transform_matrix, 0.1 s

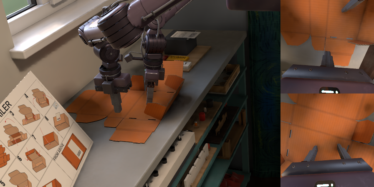R 482 -12 16, 19 10 -98, 47 -89 0, 66. L 492 178 69, 0 -3 -100, -99 -14 0, 0. Base. Camera -320 1284 774, 49 -76 -44, -87 -48 -14
right matrix: 0.865 0.466 0.187 0.482 0.455 -0.885 0.098 -0.012 0.211 0.000 -0.978 0.016; gripper: 0.066
left matrix: 0.136 -0.991 0.002 0.492 -0.990 -0.136 -0.027 0.178 0.027 0.001 -1.000 0.069; gripper: 0.000
base: 0.000 0.000 0.000

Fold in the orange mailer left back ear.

right matrix: 0.865 0.465 0.189 0.481 0.454 -0.885 0.098 -0.012 0.213 0.001 -0.977 0.004
left matrix: 0.135 -0.991 -0.007 0.516 -0.988 -0.135 0.074 0.206 -0.074 -0.004 -0.997 0.055
